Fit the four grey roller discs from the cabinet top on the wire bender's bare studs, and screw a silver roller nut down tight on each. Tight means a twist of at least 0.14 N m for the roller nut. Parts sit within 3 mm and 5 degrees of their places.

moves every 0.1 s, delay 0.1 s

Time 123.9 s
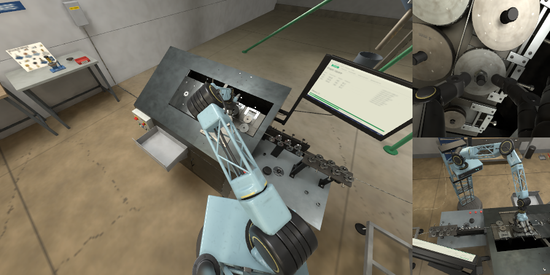C553 R556699484532584544523449583036t500469676i530622660m500528678r470625657e500584359

R500500500t500503500i500503497m500496500
Rt500506500m500493500
R500499500t500510500m500490500
R500499500t500511500m500489500
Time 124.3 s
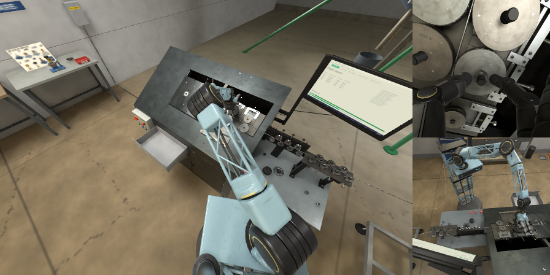C553 R556699484532584544522448583028t500473676i530621660m500524678r470625657e500583359

Rt500502500i500503497m500496499r500499501
Rt500508497i500501499m500485494r500496504
Rt500516493i500497502m500474487r500493506
Rt500520491i500494505m500470485r500493506
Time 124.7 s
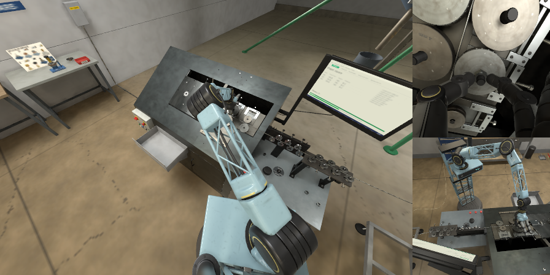C553 R555699484532584544522448583019t500477676i530620661m500519678r470623659e500583358

R500502501i500493505m500471486r500492506
R501503501501502501500t500520492i500495503m500470486r500492506
R501503501504511505500i500496503r500492506
R501503502507520509500i500493504r500492505
